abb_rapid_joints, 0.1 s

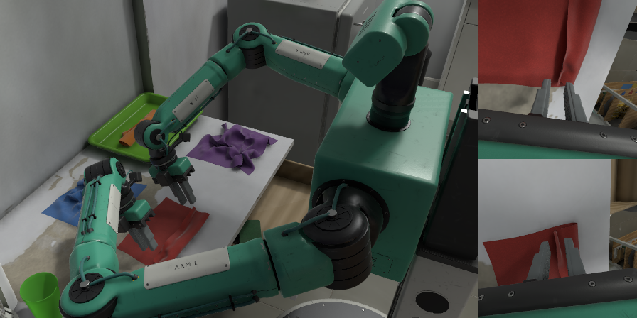R joints 95 14 -114 86 -58 79 -28, 518 -17 799, -44 0 -90, -90 1 44, 22. L joints 77 36 -87 93 100 -100 -31, 527 166 800, -43 0 -90, -90 0 43, 20. Torso joints 537. Base. Camera 14 796 1692, 31 -72 -62, -91 -40 1
T_ROB_R: MoveAbsJ [95.3,14.4,-113.8,85.6,-58.4,78.7,-27.7], vmax, fine, tool0;
T_ROB_R: g_MoveTo 21.9;
T_ROB_L: MoveAbsJ [76.6,35.5,-86.7,93.1,100.2,-99.6,-31.4], vmax, fine, tool0;
T_ROB_L: g_MoveTo 20.2;
Set_torso [537.2];
Set_base [0.0,0.0,0.0];

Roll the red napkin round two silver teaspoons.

T_ROB_R: MoveAbsJ [97.1,14.7,-114.3,87.5,-62.1,75.9,-26.0], vmax, fine, tool0;
T_ROB_L: MoveAbsJ [77.5,36.3,-86.4,95.1,96.5,-97.4,-30.7], vmax, fine, tool0;
T_ROB_L: g_MoveTo 23.2;
Set_base [0.2,0.0,0.0];
